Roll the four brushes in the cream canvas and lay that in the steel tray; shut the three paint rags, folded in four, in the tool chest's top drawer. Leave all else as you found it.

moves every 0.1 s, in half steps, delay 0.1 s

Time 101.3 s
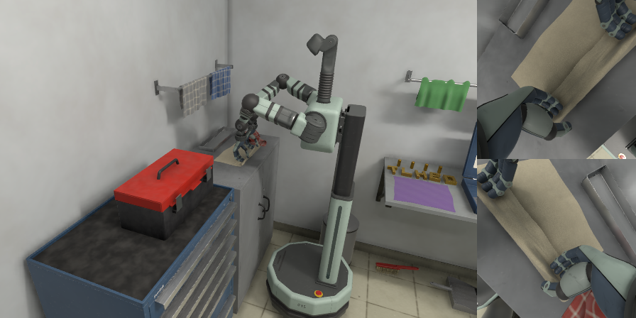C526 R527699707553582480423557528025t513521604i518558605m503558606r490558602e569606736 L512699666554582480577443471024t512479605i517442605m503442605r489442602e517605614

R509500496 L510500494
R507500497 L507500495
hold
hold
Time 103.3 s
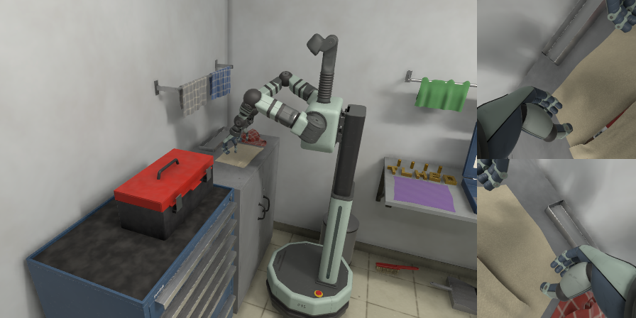C526 R508692718520598492408522534030t513518604i518560605m503561605r490561602e573603739 L491692672520598493591479466030t512482605i517439605m503439605r489439602e518599613

R457514521509500524500 L450514515509500524500
R466512518507500519500 L460512513508500521500
R476508511506500515500 L473508508506500515500
R489502504 L488504502
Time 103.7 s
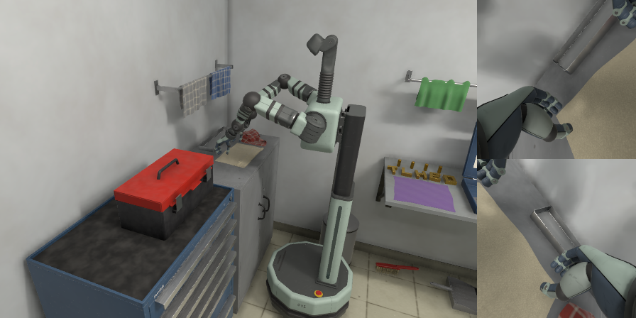C526 R498696723504600499406504535030t513518604i518560605m503561605r490561602e571607739 L480695676503600499594497465030t512482605i517439605m503439605r489439602e518603616

R498500501
hold
hold
R503504497500502500500t500501500i500498500m500498500r500498500 L499504498t500498500i500501500m500502500r500502500e494514496
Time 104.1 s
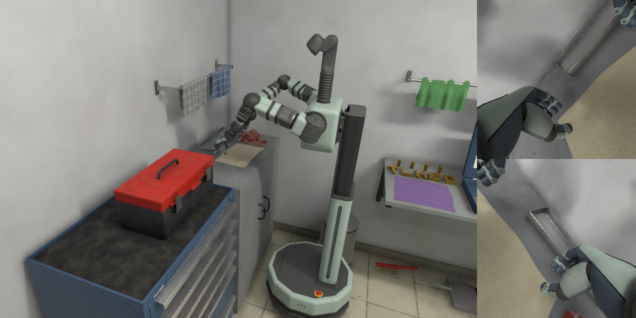C526 R497696724500600500406500535030t513518604i518560605m503561605r490561602e571608739 L478696677500600500594500465030t512482605i517439605m503439605r489439602e518604617

R504510499500504500500t500503500m500499500 L496510501502504499500t500496500m500501500e493518498
R504518500500508500500t501510498i500494499m500497499 L493518503500506500500t501489498i500505499m500503499e494522502
R504522500500510500500t500501500i500499500m500499500 L490522506500508500500t500498500i500501500m500501500e497524508
R504520500501508502500i500501500 L491522505500508500500t500503500
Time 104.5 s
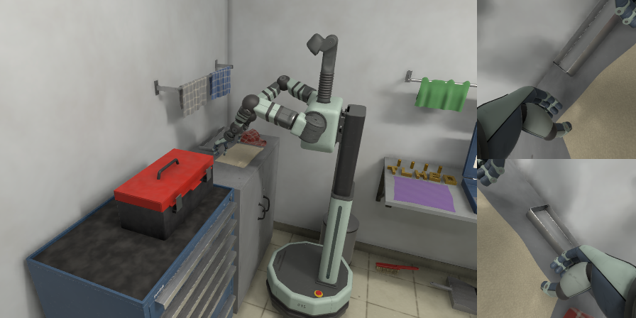C526 R497699724500600500408500539022t513523604i518557605m503558605r490559602e570610739 L477699678500600500593500462021t513475604i517442605m503441605r489441602e517608617

R504518499500506500500 L495518504
R504512499500504500500 L498514501501502502500
R504508499 L499510498
R503506497 L501506497500502500500
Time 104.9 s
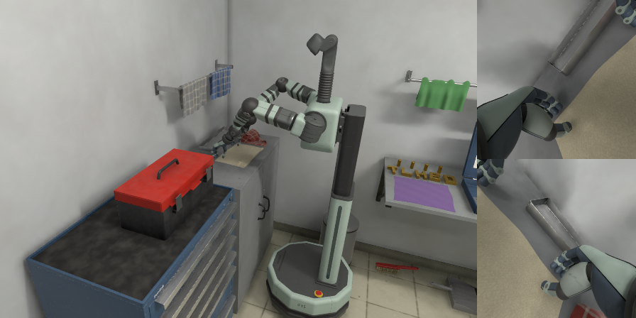C526 R497703724500600500409500542026t513520604i518559605m503559605r490559602e569611738 L475703679500600500591500459026t512480604i517441605m503441605r489441602e516611617

R501506497 L502506499
R501504497 L501506497
R501502497 L501504497
hold
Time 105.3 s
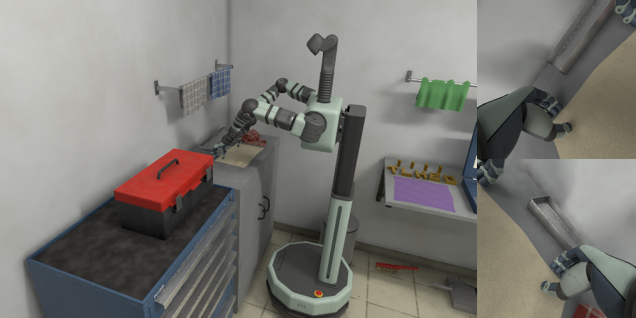C526 R497704724500600500410500543026t513520604i518559605m503558605r490559602e568612738 L475704679500600500591500458026t512480604i517441605m503441605r489441602e516612618

hold
Rt500503500i500497500m500497500r500496500 Lt500497500i500503500m500503500r500503500
Rt500504500i500496500m500495500r500495500 Lt500496500i500504500m500505500r500505500
Rt500504500i500495500r500495500 Lt500496500i500504500m500505500r500505500
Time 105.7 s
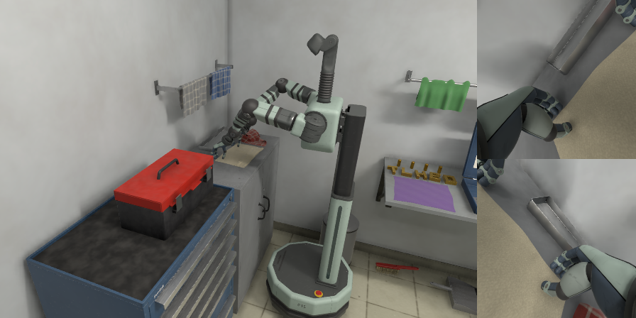C526 R497704724500600500410500543022t512522604i518557605m503556605r490556602e568612738 L475704679500600500591500458023t512479604i517443605m503444605r489443602e516612618

Rt500504500i500495500m500495500r500495500 Lt500496500i500505500m500505500r500505500
Rt500504500i500495500m500495500r500495500 Lt500496500i500505500m500505500r500505500
Rt500504500i500495500m500495500r500495500 Lt500496500i500505500m500505500r500505500
Rt500504500i500494500m500495500r500495500 L503504497t500496500i500506500m500505500r500505500
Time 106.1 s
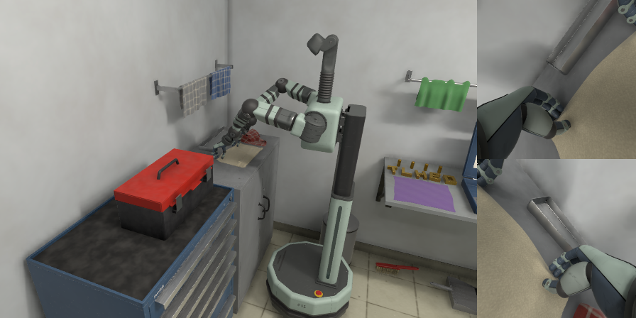C526 R497704724499600500410500543013t513526604i518552606m503550605r490550602e568612738 L475704679500600500591500458013t513475604i518447606m503450605r489450602e516612618

R504504499t500504500i500494500m500495500r500495500 Lt500496500i500506500m500505500r500505500
Rt500504500i500493500m500495500r500494500 Lt500496500i500507499m500505500r500505500
Rt500504500i500492499m500495500r500494500 Lt500496500i500508499m500505500r500505500
Rt500505500i500491498m500494500r500494500 Lt500496500i500507499m500506500r500505500
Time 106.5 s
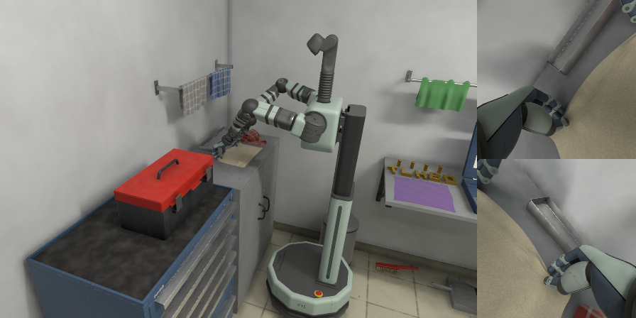C526 R497704724499600500410499543003t513530604i518546606m503544606r489543603e568612738 L475704679500600500591500458003t513470604i518453606m503456606r489456602e516612618

Rt500505500i500492498m500494500r500495500 Lt500495500i500506500m500506500r500505500
Rt500505500 Lt500495500i500505499r500505500
Rt500506500 Lt500494500i500505499
Rt500511497i499494498m500496498 Lt500494498i500503499m500503499
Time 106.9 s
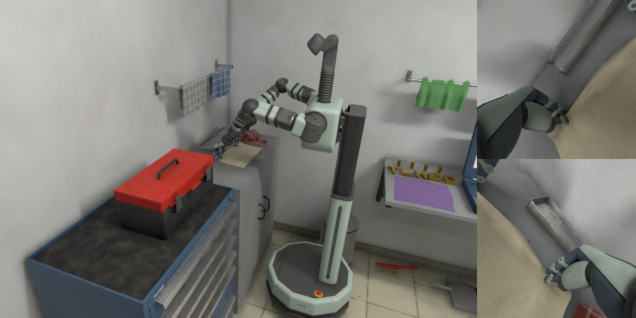C526 R497704724499600500410499543000t513531606i518542606m503540606r489539603e568612738 L475704679500600500591500458000t512469605i518457606m503460606r489461603e516612618

Rt501520492i498489495m501493496 Lt501485494i499508497m501506497
Rt502526488i497485493m501491495 Lt502477490i498513494m501508495
Lt503474489i498514494m501508496
Li498513494m501508496
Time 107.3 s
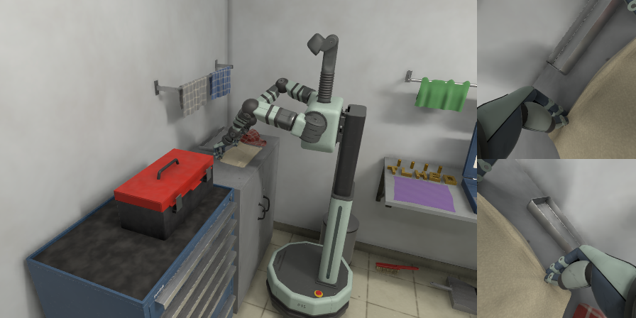C526 R497704724500600500409500543000t514533605i519542606m505540606r489538603e568612738 L475704679500600500591500458000t512468605i518460605m502461606r489462602e516612618

Lm502507496
Rt501525489
hold
hold
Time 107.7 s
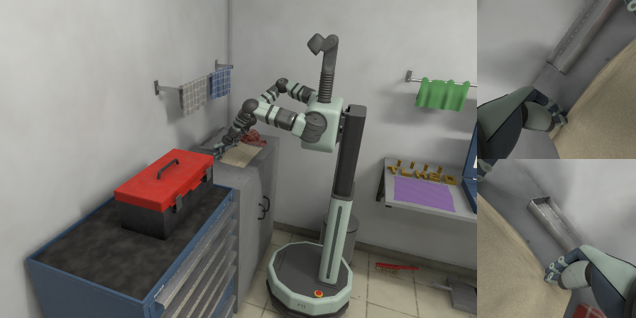C526 R497704724500600500410500543000t514533605i520542606m506539606r489538603e568612738 L475704679500600500591500458000t511467605i517459605m503461606r489462602e516612618

hold
hold
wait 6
R502502499 L501500497
R502498499 L501496497
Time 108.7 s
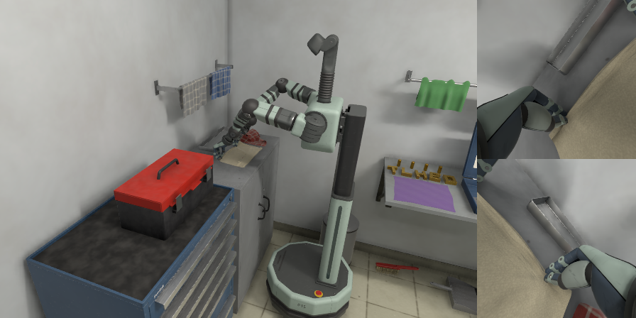C526 R497704724500600500409500543000t514533605i520542606m506540606r489538603e568612738 L475704679500600500591500458000t511467605i517459605m503461606r489462602e516612618

R502490499 L501490497
R504484499e503498503 L503484497
R507478495e506496504 L507478495
R511476496 L510474492
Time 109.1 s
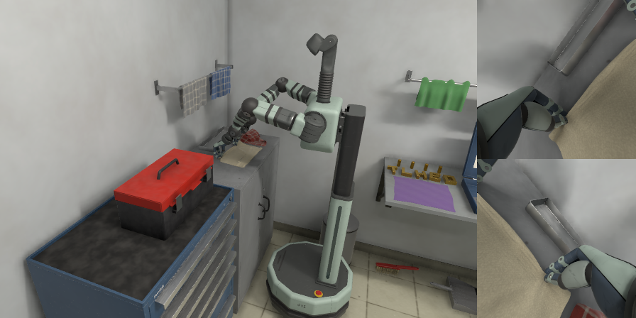C526 R497702724500600500409500542000t514533605i520542606m506540606r489538603e569611738 L475702679500600500591500458000t511467605i517459605m503460606r489462602e517610617

R512474493 L512474491
R512472491 L513472490
R512474493 L513472490
R514472492 L513472490
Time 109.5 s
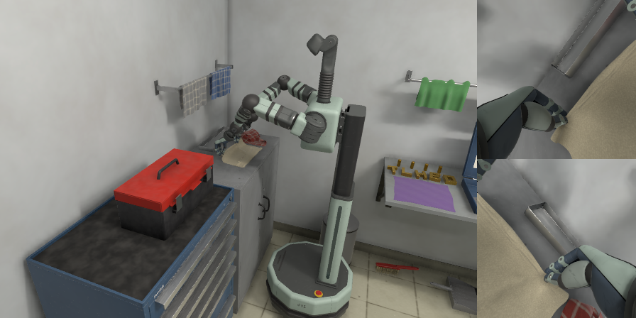C526 R500697723500600500409500542000t514533605i520542606m506540606r489538603e571608739 L478696678500600500591500458000t511467605i517459605m503460606r489462602e517606615

R516474492 L518474491
R518474491500502500500 L520474490
R522476489 L521478488
R521476488 L523478487
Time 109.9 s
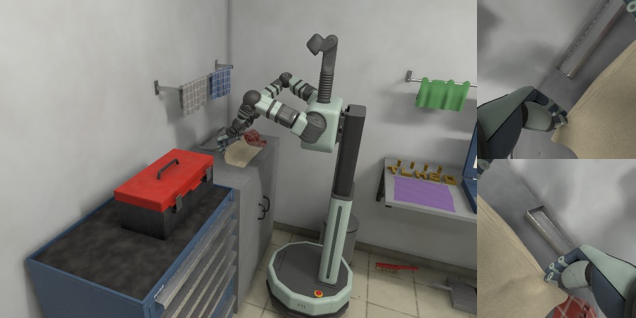C526 R504691721500600500410500543000t514533605i520542606m506540606r489538603e574603740 L482691676500600500591500458000t511467605i517459605m503460606r489462602e518599613

R525480486 L527480485
R527480487 L527480485
R529480487 L528480485
R527480485 L528482485
